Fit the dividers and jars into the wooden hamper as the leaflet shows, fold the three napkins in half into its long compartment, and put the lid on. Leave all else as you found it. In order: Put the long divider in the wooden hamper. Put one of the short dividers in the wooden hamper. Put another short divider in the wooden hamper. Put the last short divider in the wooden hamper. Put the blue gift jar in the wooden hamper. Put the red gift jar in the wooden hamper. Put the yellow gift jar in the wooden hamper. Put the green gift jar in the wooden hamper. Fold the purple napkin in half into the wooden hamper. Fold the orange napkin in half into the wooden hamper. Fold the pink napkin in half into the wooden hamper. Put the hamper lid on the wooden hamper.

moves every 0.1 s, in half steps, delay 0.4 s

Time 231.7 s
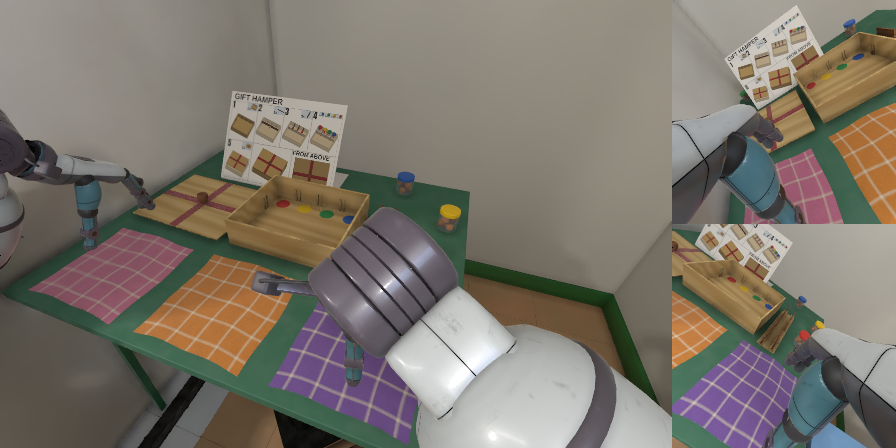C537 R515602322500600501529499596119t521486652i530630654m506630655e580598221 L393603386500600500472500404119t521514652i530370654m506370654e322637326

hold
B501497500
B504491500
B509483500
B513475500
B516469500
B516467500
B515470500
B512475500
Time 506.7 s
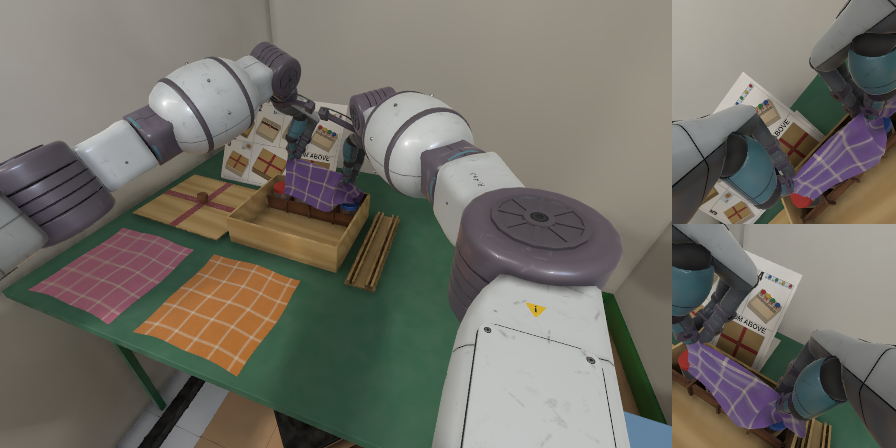C537 R511608443477597504524501597000t519549654i529563655m506563654e545555303 L476598457476597505451493413000t521459652i529441654m506445651e405564345

R474536474494500497500 L471544473492500498500
R475532475494498497500 L473540476494500497500
R481528479494498497500 L478534481
R484522484 L482528485495498498500
R490514490497500499500 L487518489
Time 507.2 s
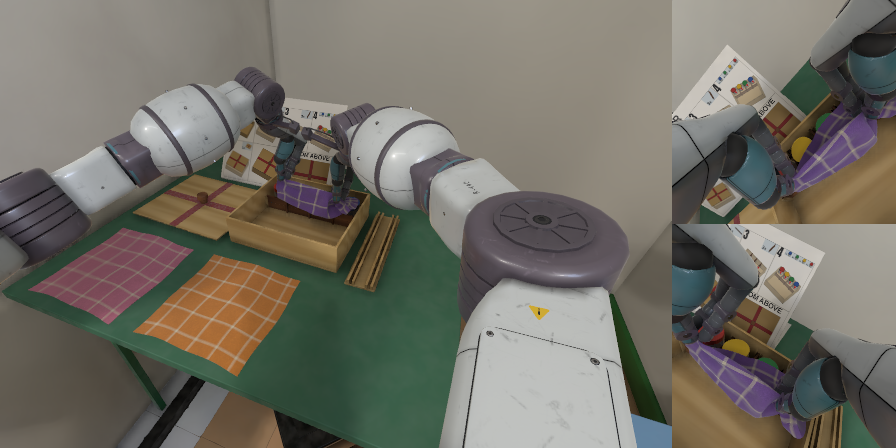C537 R504617436482598498523506597000t519549654i529563655m506563654e547555302 L468610450479598499452489413000t521459652i529441654m506445651e391574346

R493510492 L493512492497500499500
hold
hold
hold
hold
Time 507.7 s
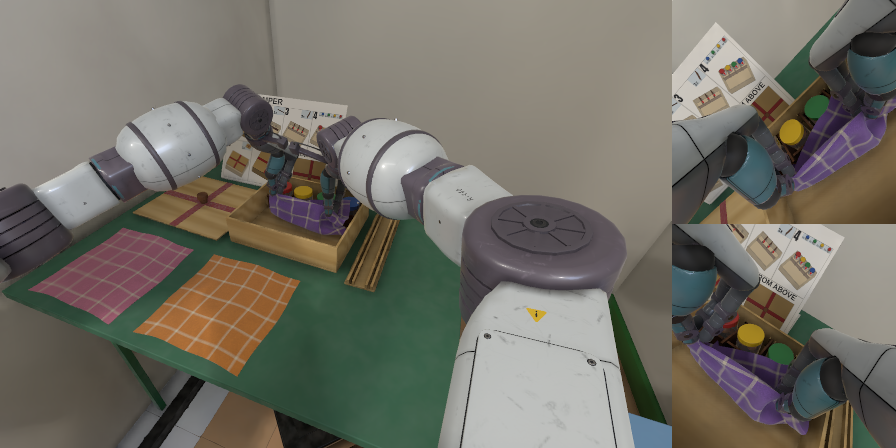C537 R499624431484599494522510597000t519549654i529563655m506563654e547556302 L463618445481598495453486413000t521459652i529441654m506445651e383580345

hold
hold
hold
hold
hold
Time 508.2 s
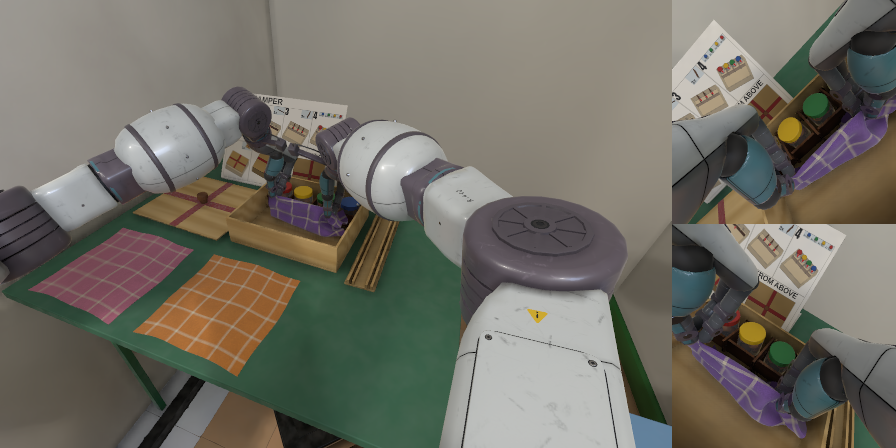C537 R499624430484599494523510597000t519549654i529563655m506563654e547556302 L463619444481598495452486413000t521459652i529441654m506445651e382580345

hold
hold
hold
R499502498499500498500 L496502497
R495502496 L495504496
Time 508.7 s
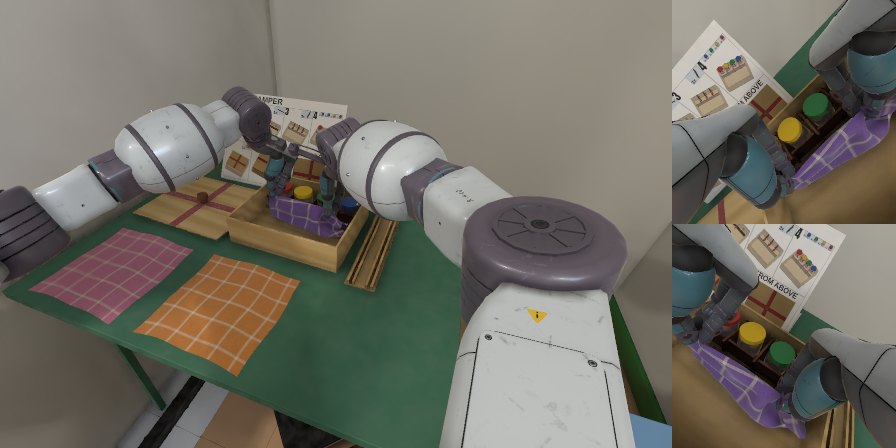C537 R499624430484599494522510597000t519549654i529563655m506563654e547556302 L463619444481598495452486413000t521459652i529441654m506445651e382580345

R491504492497500499500 L489508492497500499500
R486506487496500497500 L487510489496500497500
R481510483494500497500 L481516483495500498500
R477512479494500497500 L477520479495500498500
R475516475494500497500 L473522476494500497500
R474518474493498495500 L472526475493498495500
R472520475493498495500 L472528475493500495500
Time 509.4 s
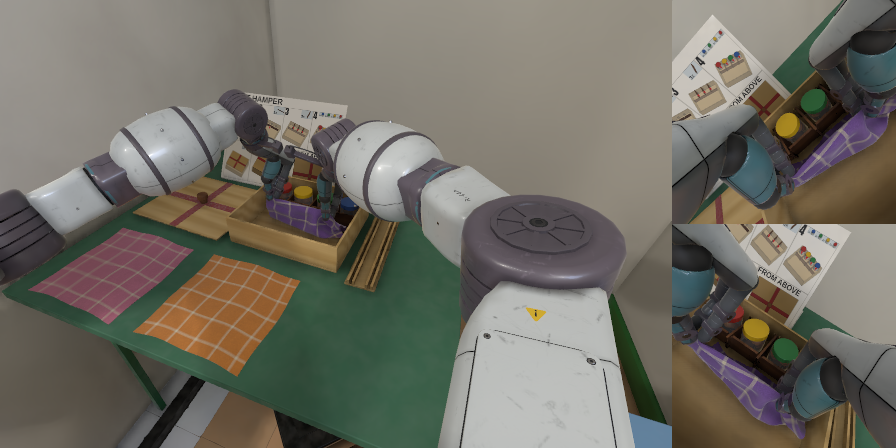C537 R497626428486599492523511597000t519549654i529563655m506563654e547556302 L461621442482598493452485413000t521459652i529441654m506445651e380582344

R473520476493500495500 L472532475492500498500e462516489
R475524475493500495500 L473532476492500498500e465514490
R477524476493500495500 L476532477493500495500e467518491
R481526479493500495500 L478534481493500495500e471522489
R481524483493500495500 L481534483494500497500e475520489
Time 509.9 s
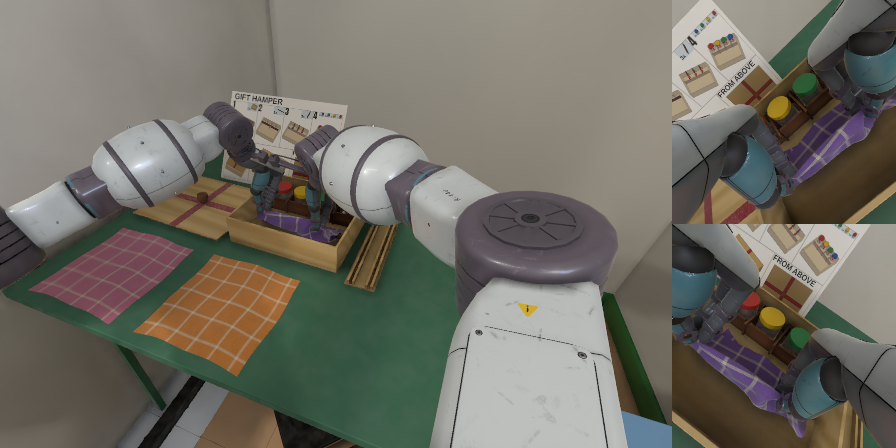C537 R491629422489599487522515596000t519549654i529563655m506563654e546555302 L455626437485598489452483414000t521458652i529441654m506445651e371587342

R486522487 L486528487496500497500
R491518492498500497500 L488524491498500497500
R494514494 L493514495
R496508497499500498500 L496510497
R499504498
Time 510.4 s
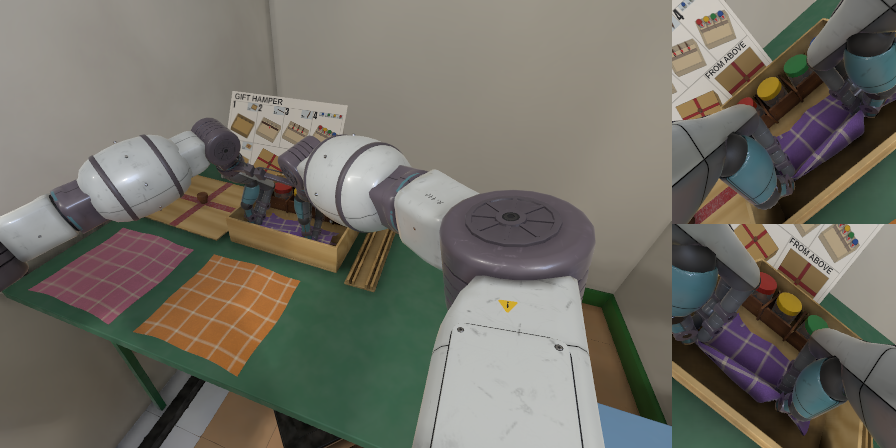C537 R486636416494598481524520595000t519549654i529564655m506563654e543556304 L449635430488598483451479415000t521458652i529441654m506445651e363591339

L500504500
hold
hold
hold
Rt506530488i499480491m501493496 Lt503476492i500515493m500502499
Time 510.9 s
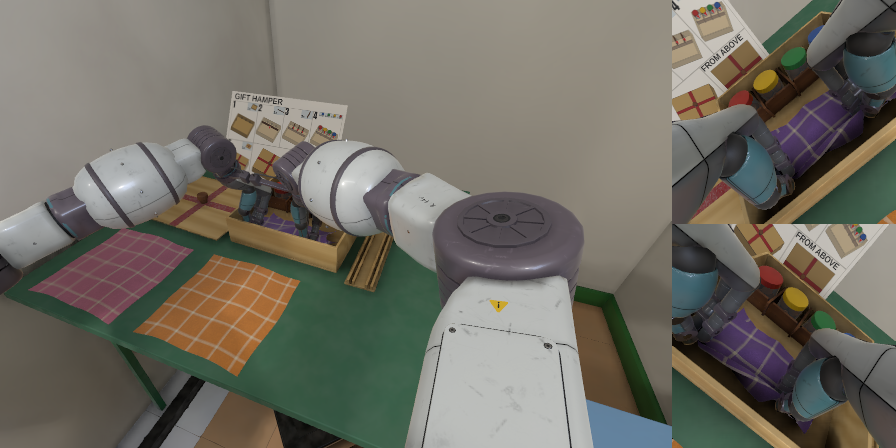C537 R484638415495598480524521595000t519549654i529564655m506563654e542556304 L448638429489598482451479415000t521458652i529441654m506445651e360594338

Rt504517493i500490496m501500498 Lt503484495i501505497m500494501
Rt502499498i499508500m500510500 Lt501497499i501489501m500487501
Rt501488500i498515501m500513501 Lt501505501i500483502m500483502
Rt503486500i498516499m500514501 Lt500509502i500483502m500486502
Rt501488501i499511499 Li500488500m500488502
Rt500495500i499507499m500503500 Lt500503500i500495499
Rt500499500 Li500499499
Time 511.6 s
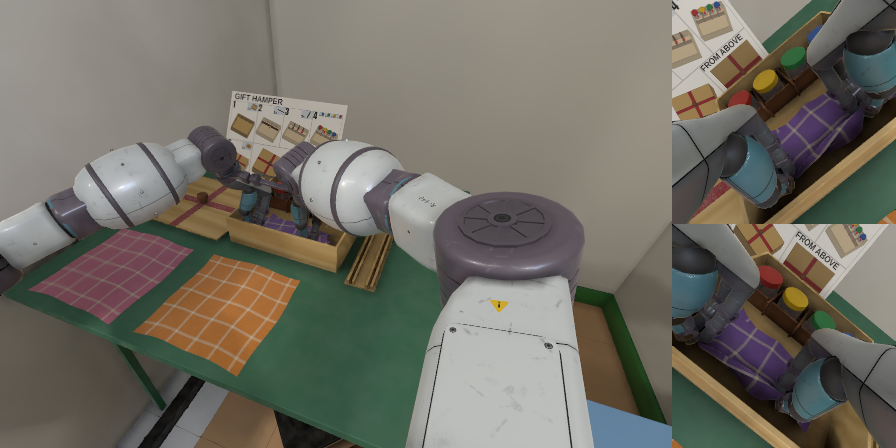C537 R484638415495598480524521595000t519550653i531565655m506567653e542556304 L448638429489598482451479415000t521455652i530437654m506439652e360594338

hold
hold
Ri500500501 L500498500
R500496500 L500494500
R501488502i501499500 L500488500
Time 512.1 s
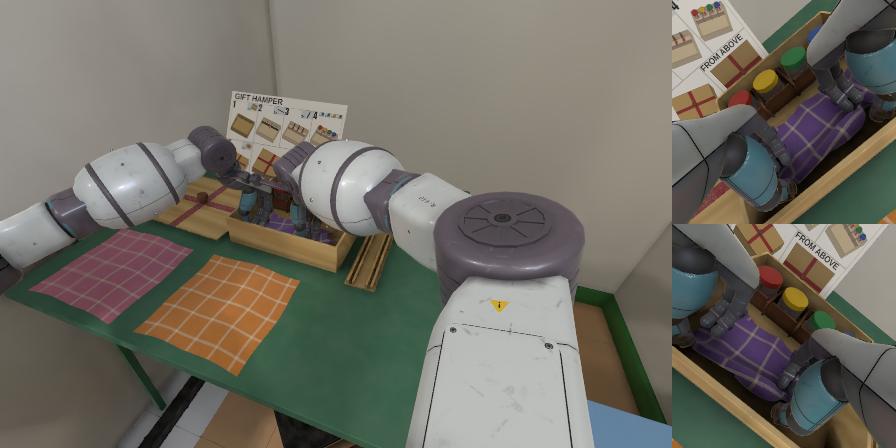C537 R484638415495598480524521595024t521536653i529581654m506579654e542556304 L448638429489598482451479415022t521464653i530421654m506421654e360594338

R501476502502500499500i501499500 L501478502501500497500
R501464502503500498500i500498500 L501466502503500496500
R502452499506500499500 L498452501505498497500
R503444496508502498500 L496442497507498496500
R506434490510504497500e521452484 L494434494509496495500e474476499
R506432483511506496500e525446479 L492432491510494494500
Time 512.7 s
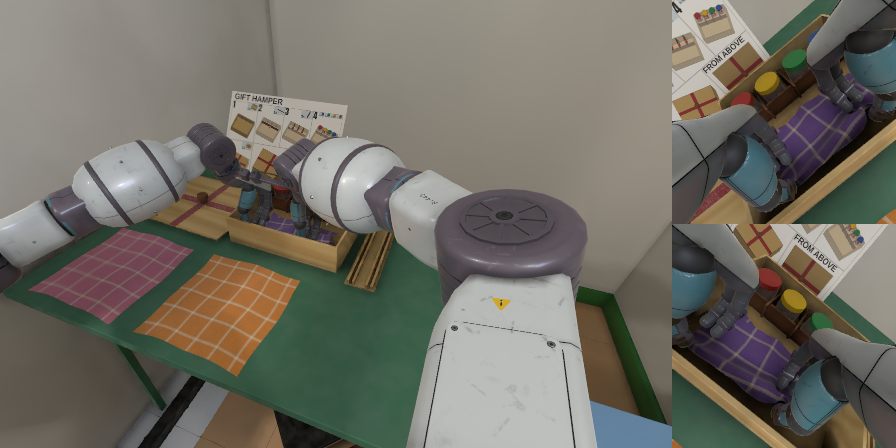C537 R485636415495598480524520595023t521536653i530581655m506579654e542555304 L448636430490598483451480415022t522463653i530421654m506421654e360593338

R510436481512506498500 L491436489510494494500
R507446480511506496500 L490444490510494494500
R507456484510504497500 L492454491509494495500
R505464488508504498500 L494466494507496496500
R505478493 L495478496505498497500
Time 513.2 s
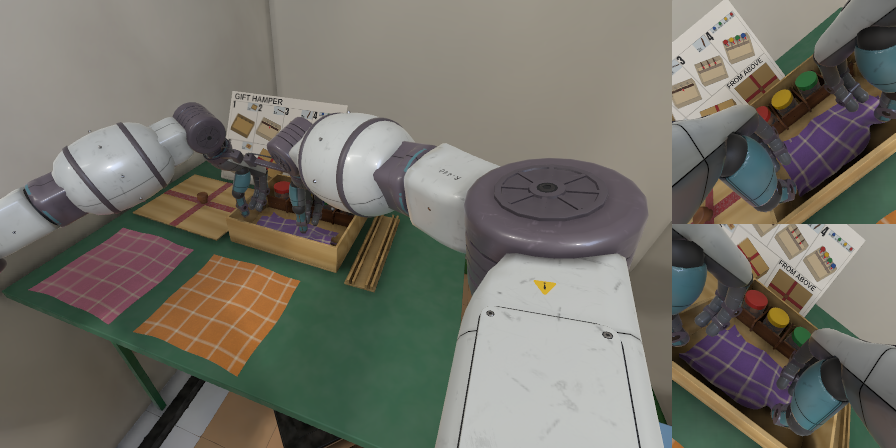C537 R486621414497599488527512596023t521536653i530579655m506579654e547545301 L448622429494599489453487413022t522463653i530421654m506421654e355588338

R503486496502502499500 L499486498
hold
hold
hold
R500500500
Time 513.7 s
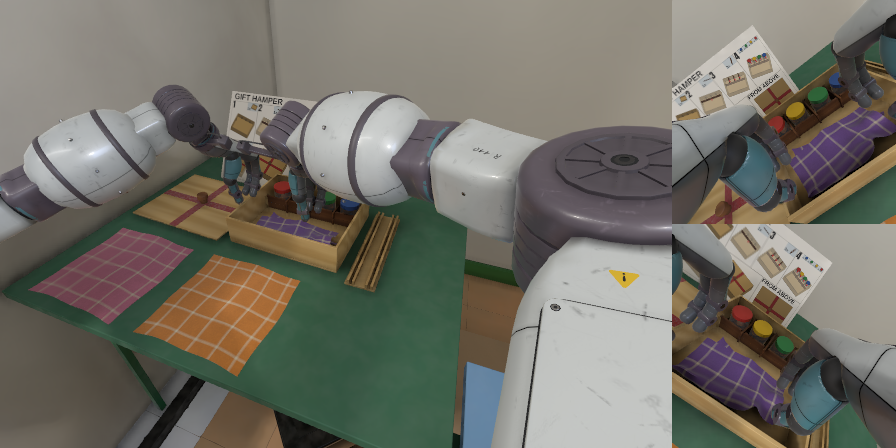C537 R488611410499600497531504595023t521536653i530579655m506579654e552538297 L446611427498600497456496410022t522463653i530421654m506421654e349587336

hold
Rt509504501i501509501m500503501
Rt539521495i502532501m499518506
Rt559543478i505571486m499554504
Rt552561458i507582467m500587485
Rt518567448i506560466m501578474
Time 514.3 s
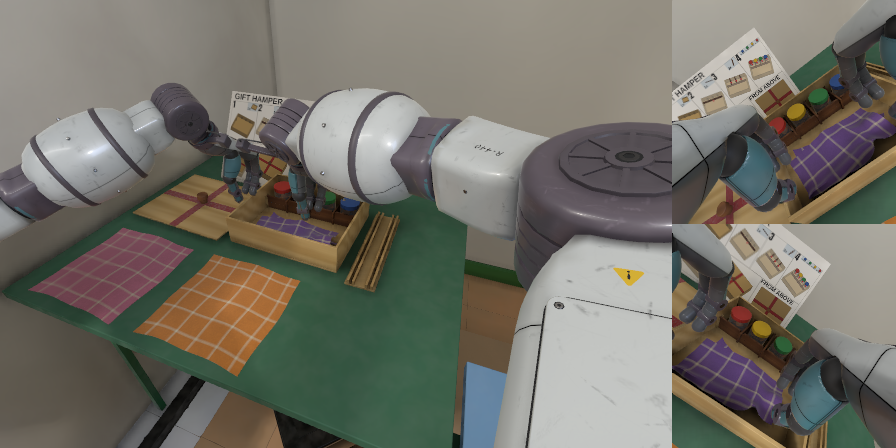C537 R488610410499600497531503595023t521536653i530579655m506579654e552538296 L446610427498600497456496410022t522463653i530421654m506421654e349586336

Rt492551458i503527478
Rt489525478i501506493m501515488
Rt491507496i497494506m500500499
Rt496489509i490464527m499462519
Rt489472516i487425536m499408512
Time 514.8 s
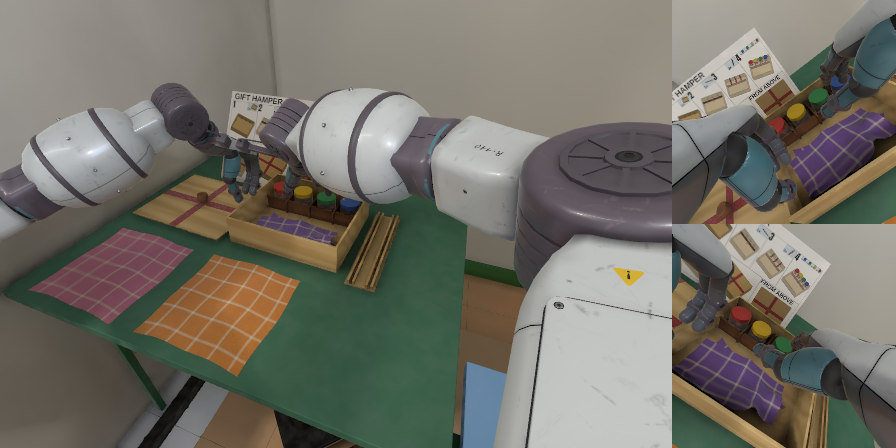C537 R488610410499600497531503595047t591600613i537669628m505666646e552538296 L446610427498600497456496410022t522463653i530421654m506421654e349586336

Rt478455513i491408524m502386467
Rt463447500i498427506m503420443
Rt467457495m503470454
Rt478474495m501495483
Rt489494493m501499493
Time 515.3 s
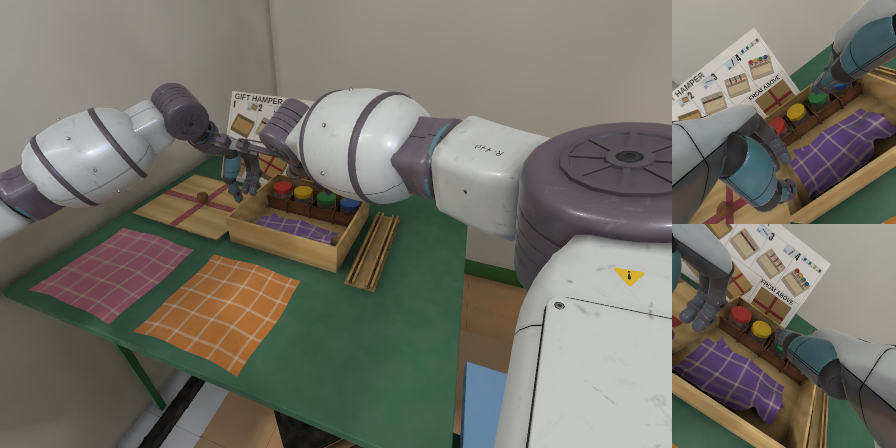C537 R488610410499600497531503595002t573614603i527638650m505634655e552538296 L446610427498600497456496410022t522463653i530421654m506421654e349586336

Rt497498497m500500495
R503502501499500498500t498499498i500497499m500500496
R508506502498500497500t498498498
R519512505495502491500i501495498
R530520508490504487500
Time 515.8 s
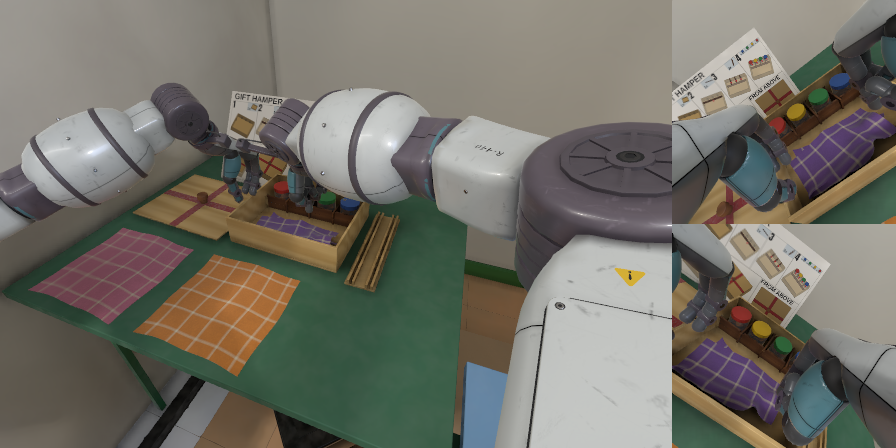C537 R488610410499600497531503595000t532557603i525566656m509554597e552538296 L446610427498600497456496410022t522463653i530421654m506421654e349586336

R539526512487504482500i501496499
R547532515486504480500i500499500
R546538513488504479500
R544544512489506481500
R532552507492504486500
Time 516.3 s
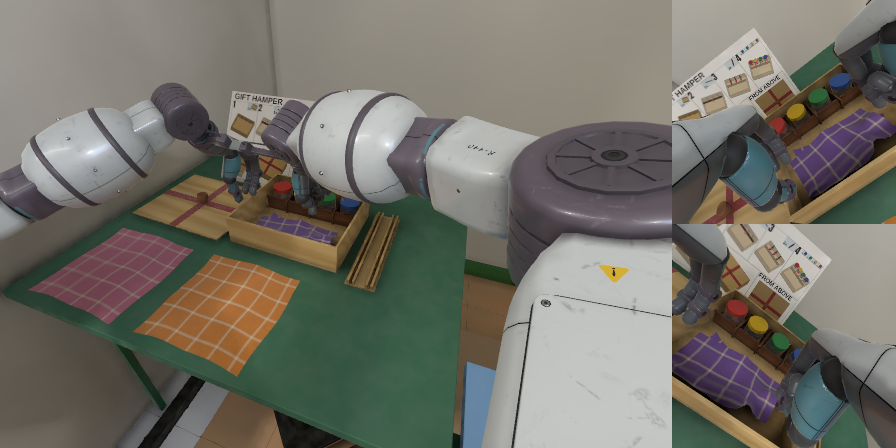C537 R491612411504600493532505595000t529555600i526560653m509554593e550538298 L446610427498600497456496410022t522463653i530421654m506421654e349586336

R521558504495502491500
R512556500
R506548499501500497500
R502534499
R500522500
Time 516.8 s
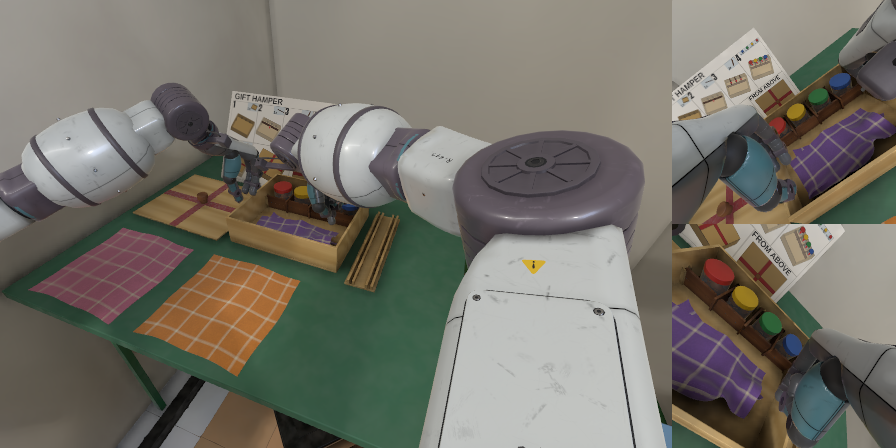C537 R502622414519597483537509592000t529555600i526559653m509554593e543542302 L446610427498600497456496410022t522463653i530421654m506421654e349586336

hold
R502504499
hold
hold
hold
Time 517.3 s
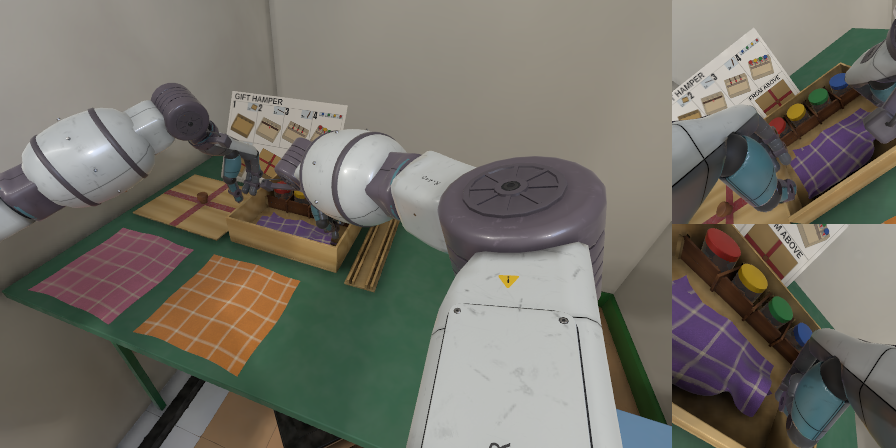C537 R504633414521596482537509592000t529555600i526559653m509554593e542548303 L446610427498600497456496410022t522463653i530421654m506421654e349586336

R505510504
R509518508
R508526509 L500500500
R504524507
R500522504
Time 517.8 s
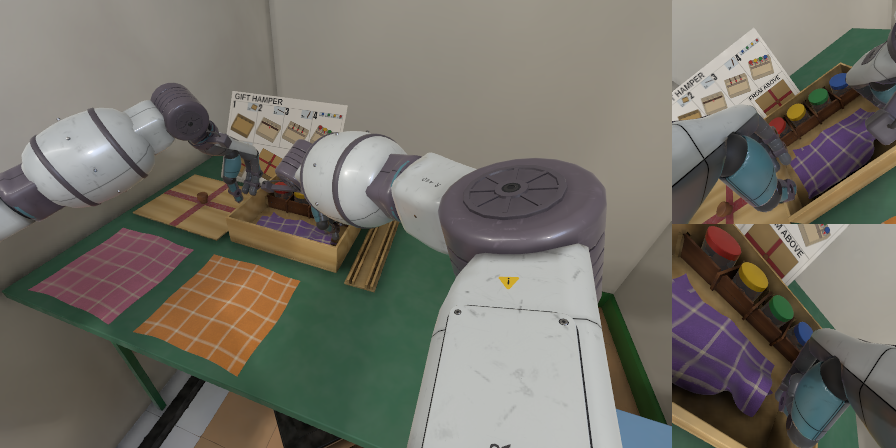C537 R504634414521596483537509592000t529555600i526559653m509554593e542548303 L446610427498600497456496410022t522463653i530421654m506421654e349586336

R502516503
R501512502
R500510500i500501500
hold
hold
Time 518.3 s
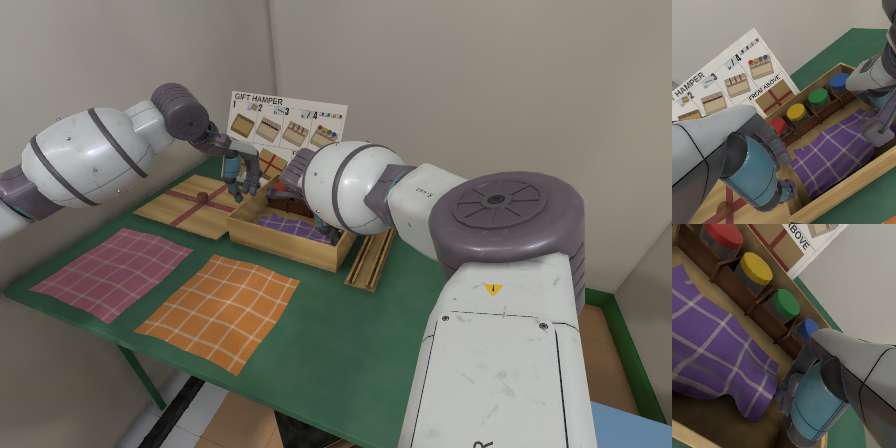C537 R506639416521596482537509592000t529555600i526559653m509554593e541551304 L446610427498600497456496410022t522463653i530421654m506421654e349586336

R501508502i499504502
R502506503500500500500i499505502
R504506507502500499500i499504501
R506504510505500497500i500502501
R509506516505500497500
R508504518507500496500i499503501
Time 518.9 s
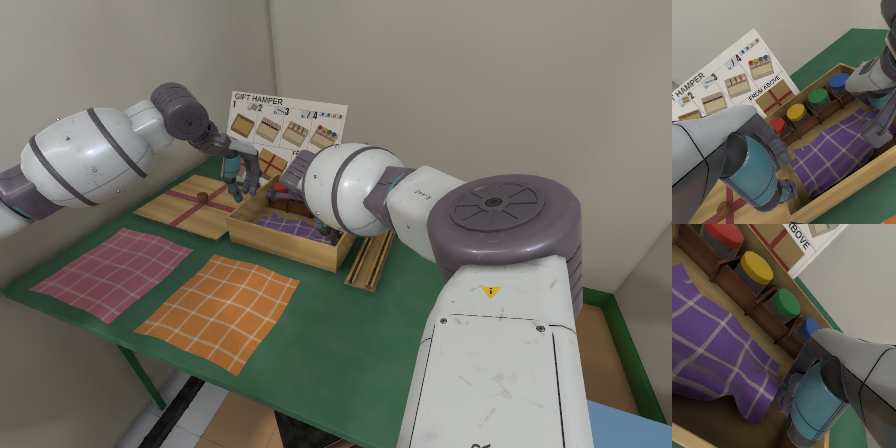C537 R506640416521596483537508592000t529555600i526558653m509554593e541552305 L446610427498600497456496410022t522463653i530421654m506421654e349586336

R509506520507500496500i499501500
R506506519510500497500i499501500
R508504518508500498500
R508504518508500498500i499503501
R509504516507500496500
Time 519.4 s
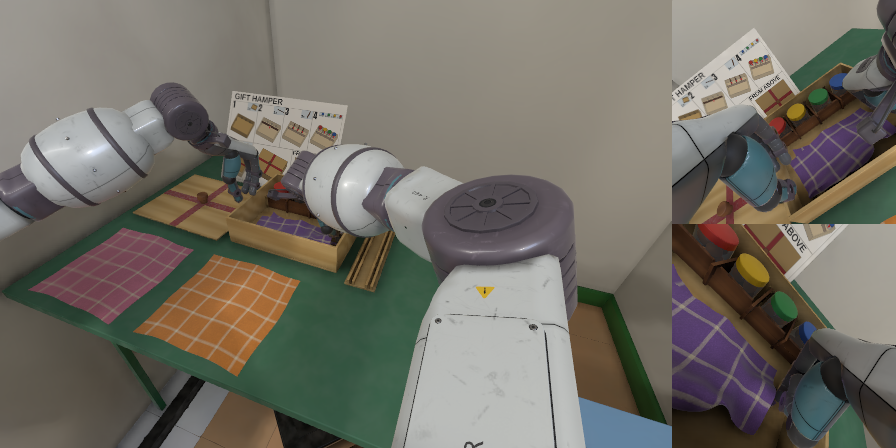C537 R507640419522596486537505593000t529555600i526558653m509554593e540553305 L446610427498600497456496410022t522463653i530421654m506421654e349586336

R506504515505500497500
R505506509503500498500
R504506507
R504504503502500499500
hold
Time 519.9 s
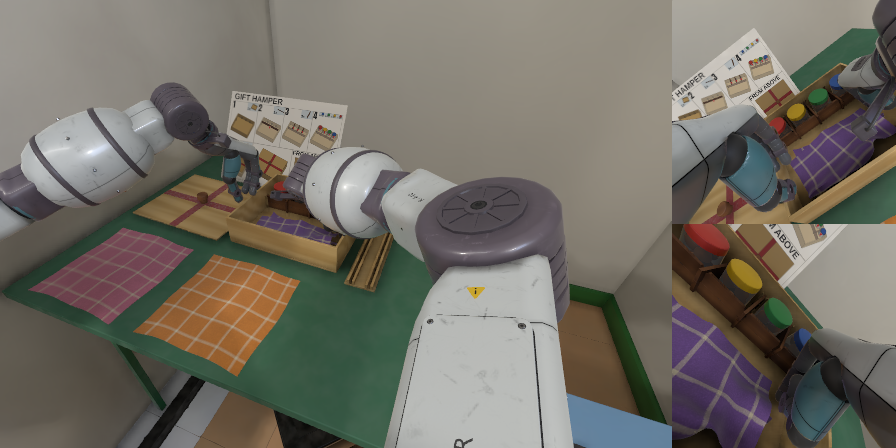C537 R509640424525597492538498593000t529554600i526559653m509554593e539553306 L446610427498600497456496410022t522463653i530421654m506421654e349586336

hold
R502494499
R500484496e500482500
R498476488497500502500
R494472478493500504500i500499500
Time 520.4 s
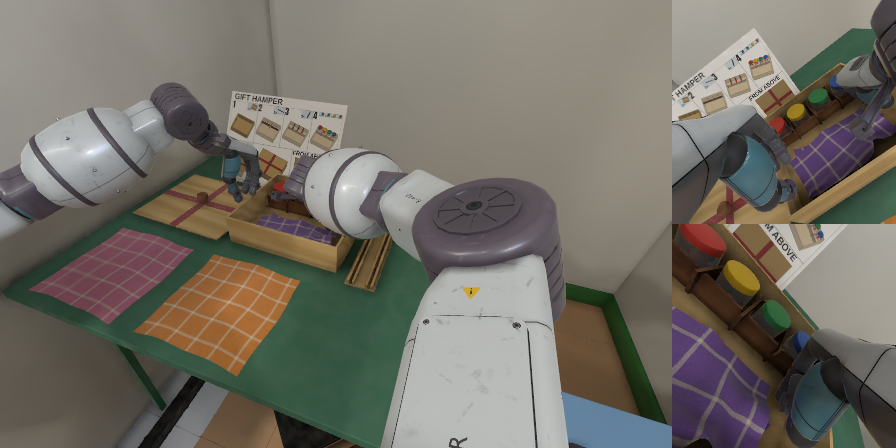C537 R510640425526596495537495593000t529554600i526559653m509554593e538554306 L446610427498600497456496410022t522463653i530421654m506421654e349586336

R491480468489500504500i500498499
R488488466487500505500
R486504467485500506500
R490512474485500506500i500499500
R491520484i500500501
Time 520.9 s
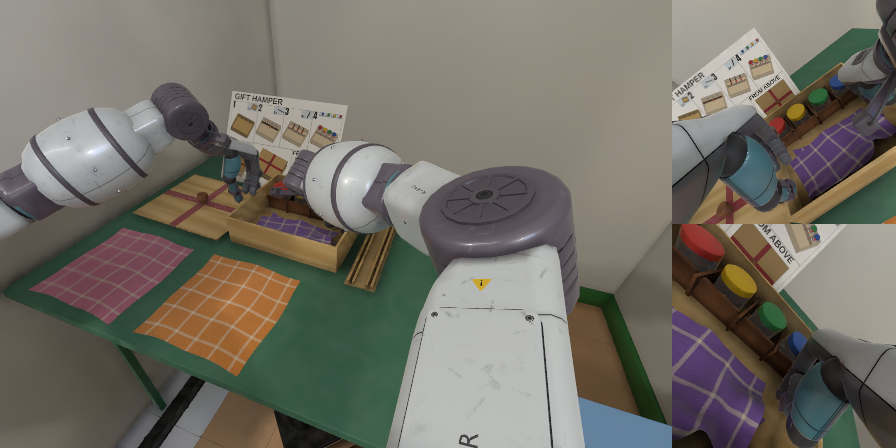C537 R510637424525597494537496593000t529555600i525561654m509554593e540550305 L446610427498600497456496410022t522463653i530421654m506421654e349586336

R494520494
R491516500
R489510504
R486508508
R486508508
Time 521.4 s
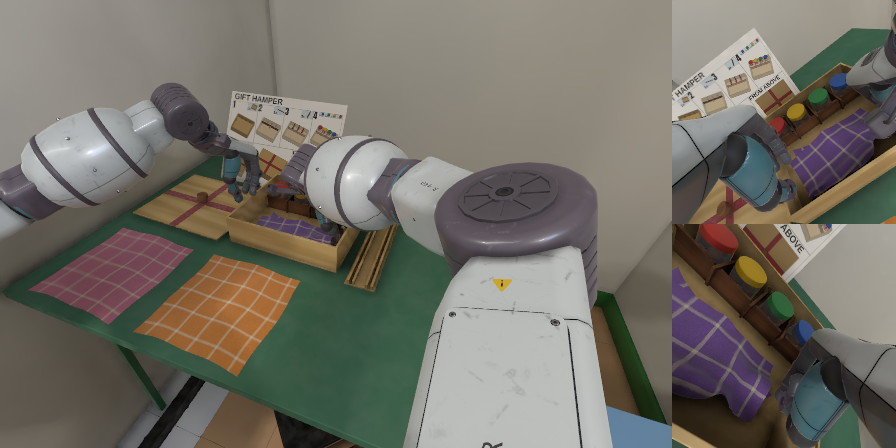C537 R507636415521596483537508593000t529555600i526560654m509554593e542549304 L446610427498600497456496410022t522463653i530421654m506421654e349586336

R490508506
R492508502
hold
hold
hold
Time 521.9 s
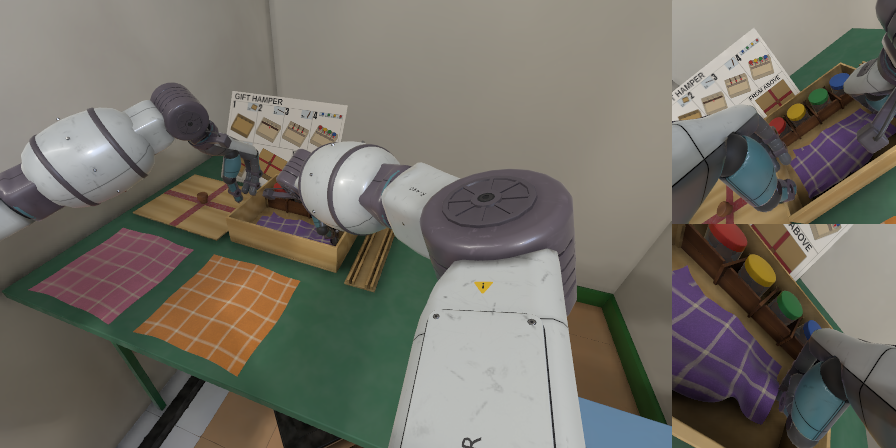C537 R504639416521596483537509592000t529555600i526560654m509554593e539551305 L446610427498600497456496410022t522463653i530421654m506421654e349586336

hold
R500508500
R501506502
R503506505502500499500
R506506506
R509506508503500498500
R512506509504500500500
R513506511506500499500
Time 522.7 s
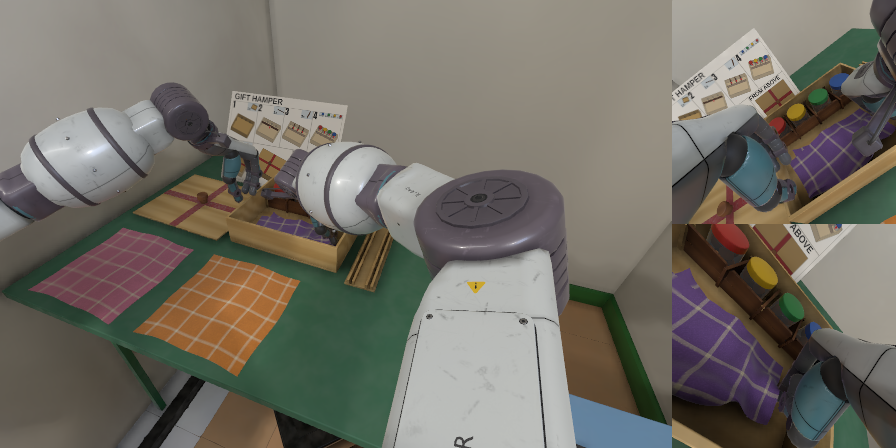C537 R503640417521596483537508592000t529554600i526559654m509554593e538552306 L446610427498600497456496410022t522463653i530421654m506421654e349586336

R513506511505500497500i499502501
R513506511505500497500
R513506511505500497500
R514504513505500497500i500502501
R512504514507500496500i500501500
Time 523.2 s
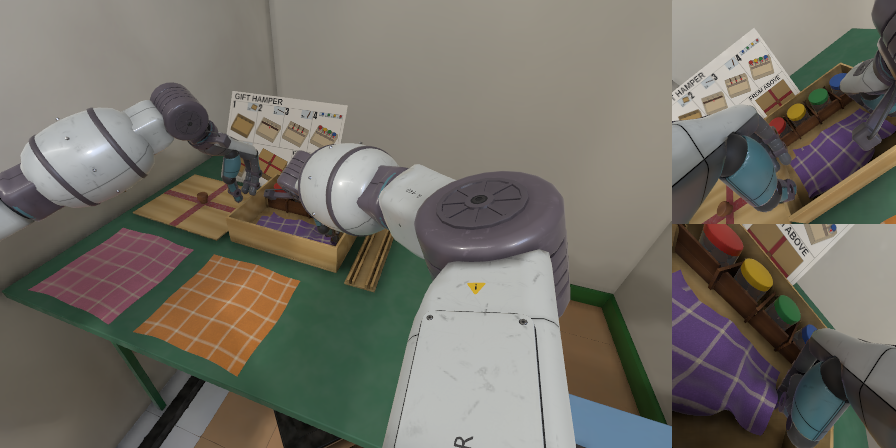C537 R505640420522597487537504593000t529554600i526559653m509554593e539552306 L446610427498600497456496410022t522463653i530421654m506421654e349586336

R510506513i500502501
R507506512506500499500i499502501
R506504510506500499500
R508506509i499503501
R506506506502500499500i499502501
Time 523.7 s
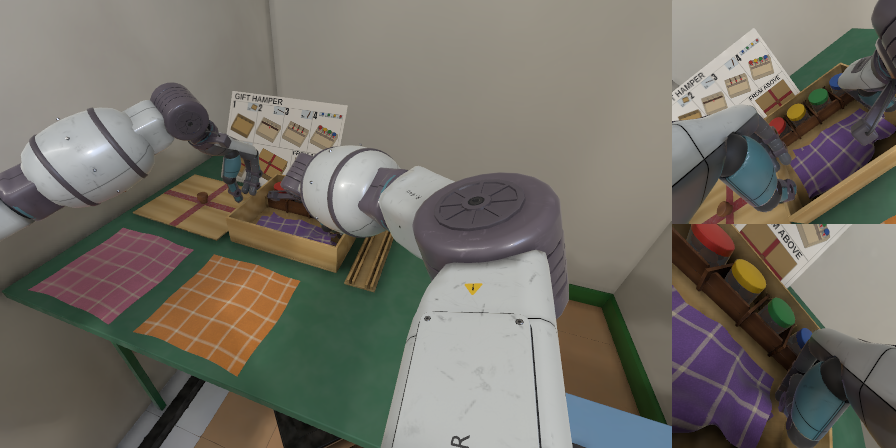C537 R508640423525596491537499593000t529555600i526559654m509554593e538552306 L446610427498600497456496410022t522463653i530421654m506421654e349586336

R505506504502500499500
Ri499503501
hold
R501504502
Ri499504501
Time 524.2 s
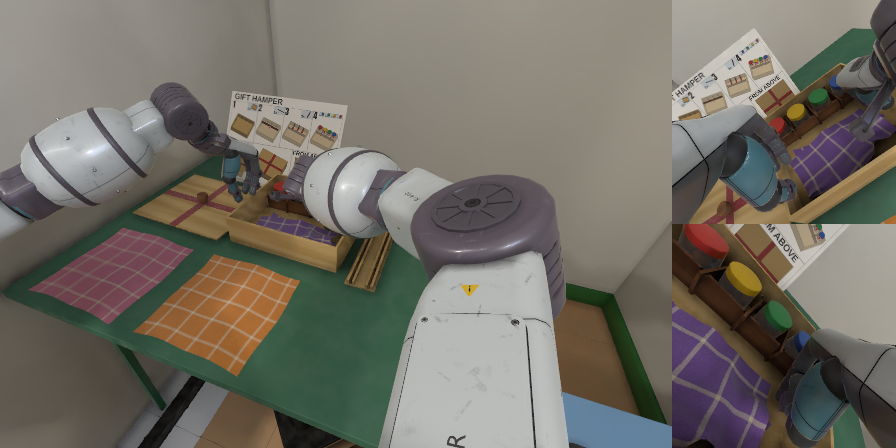C537 R509640425526597495537495593000t529555600i526558653m509554593e538553306 L446610427498600497456496410022t522463653i530421654m506421654e349586336

hold
R502502499
R502496499
R500482500
R497464499498500501500i500501500
R492450493497500504500i500499500
R488444486499500510500i500500501
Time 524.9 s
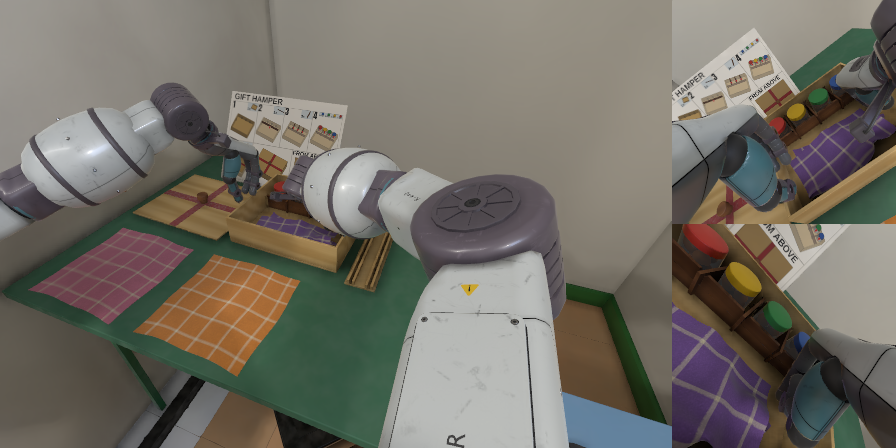C537 R509640425526597495537495593000t529554600i526560654m509554593e538553306 L446610427498600497456496410022t522463653i530421654m506421654e349586336

R483442482503500514500i500499500
R478444481504500519500i500499500
R474446478505500520500
R473446476506500522500
R477452479505500520500
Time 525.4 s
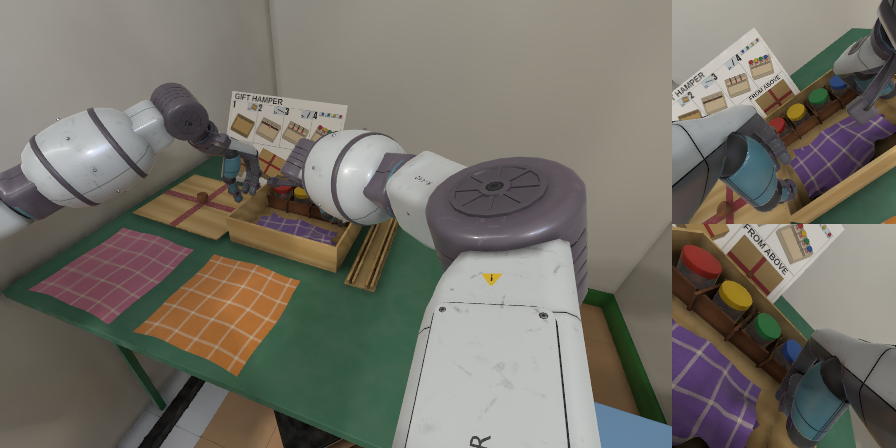C537 R508631424523597494537497593000t529554600i526560654m509554593e540548304 L446610427498600497456496410022t522463653i530421654m506421654e349586336

R481458483503500517500
R486470487502500512500
R491482492500500509500
R495490496
hold
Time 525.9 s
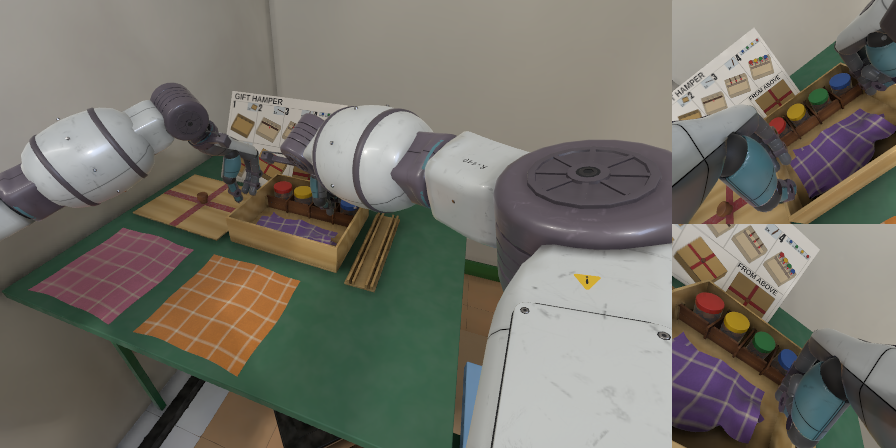C537 R500616418505600499537499593000t529554600i526560654m509554593e550542299 L446610427498600497456496410022t522463653i530421654m506421654e349586336

hold
hold
Rt500501503i500503501m500500501
Rt499498521i498521505m499501514
Rt496478546i497544505m498513538
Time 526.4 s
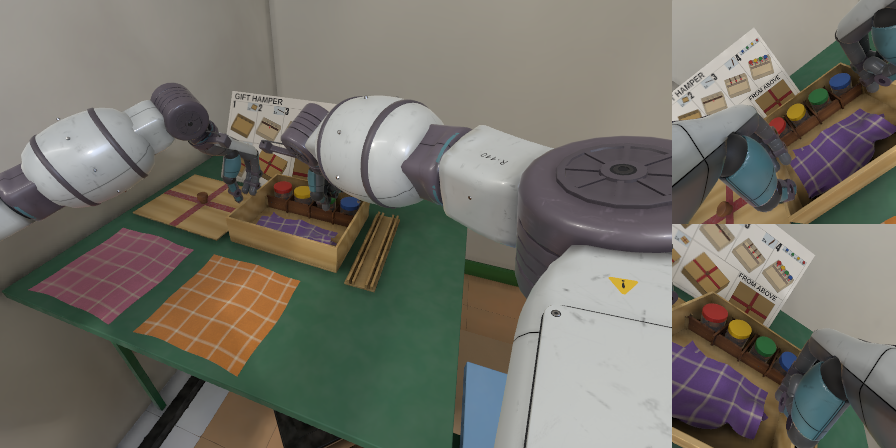C537 R498613417500600500537500593000t529554600i526560654m509554593e553540297 L446610427498600497456496410022t522463653i530421654m506421654e349586336

Rt493443548i502556500m497548555
Rt494440529i504548495m498571543
Rt497456507i506529495m499560520
Rt499480498m500529503
Rm500510499
hold
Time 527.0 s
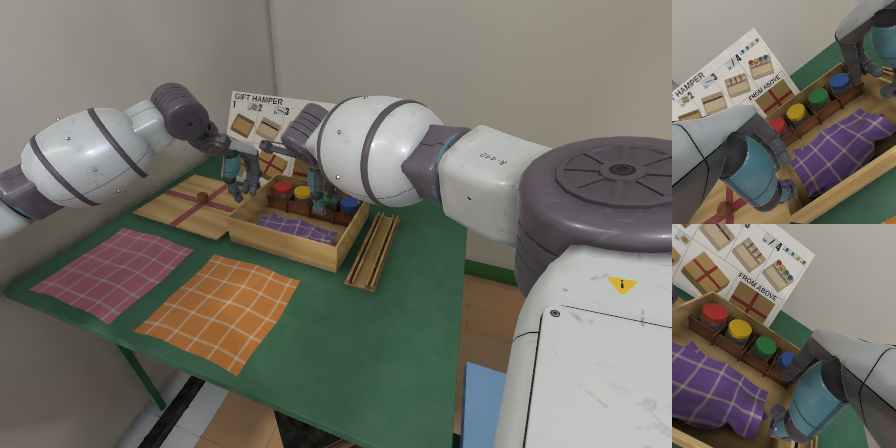C537 R498613417500600500537500593032t525532646i524601659m506570635e553540297 L446610427498600497456496410022t522463653i530421654m506421654e349586336

hold
Le512526498
Le523548496
Le531558494
Le531554494
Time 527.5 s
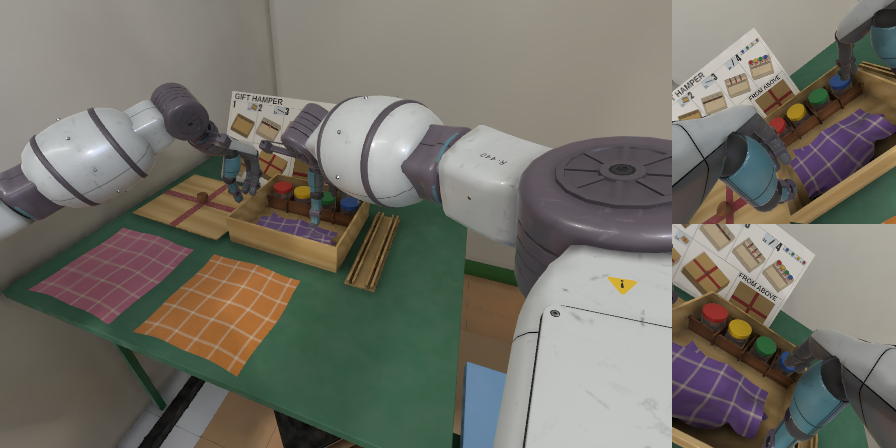C537 R498613417500600500537500593119t522487652i530627654m505630654e553540297 L446610427498600497456496410022t522463653i530421654m506421654e349586336

Le536552494
Le532544496
hold
hold
L500498500
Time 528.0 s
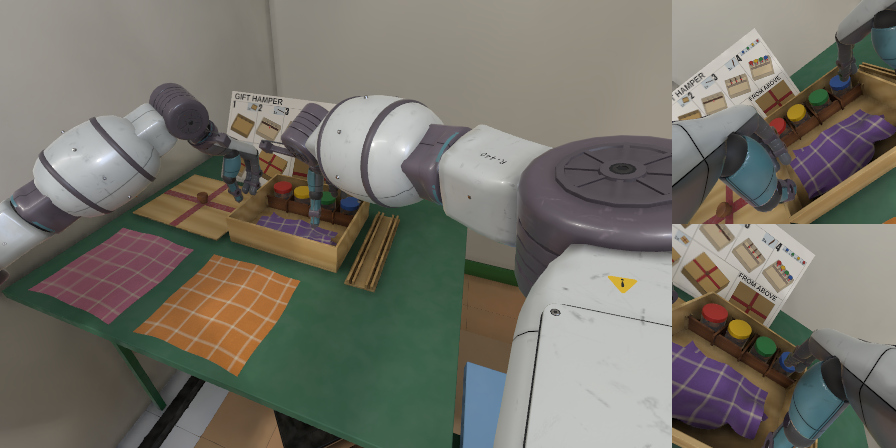C537 R499613417500600500537500593119t522487652i530627654m505630654e553540297 L446610427499600497456496410022t522463653i530421654m506421654e355596335

hold
hold
hold
hold
R499500498t500502501i500501500m501499500 Lt500501500i500499500m500498500
